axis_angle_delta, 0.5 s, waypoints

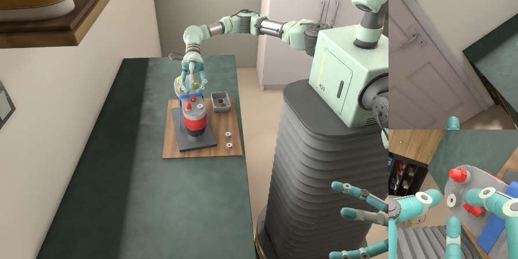R 521 -242 246, 21 84 -50, -12 -49 -87, 32, tips 0 -24 147, 20 12 147, -21 12 147. L 359 477 370, 89 -45 -7, -45 -89 -2, 142, tips 0 82 147, 71 -41 147, -71 -41 147. Base. Camera 679 778 927, -11 -75 -65, -98 20 -6

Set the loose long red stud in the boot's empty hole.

right position: 0.1 1.0 -1.3; rotation: -0.08 0.09 -0.99 0.5; gripper: 3.2; thumb: 0.0 0.1 0.0; index: 0.0 0.0 0.0; middle: 0.0 0.0 0.0
left position: 0.0 0.0 0.0; rotation: -1.00 0.04 0.03 0.1
base: 0.0 0.0 0.0
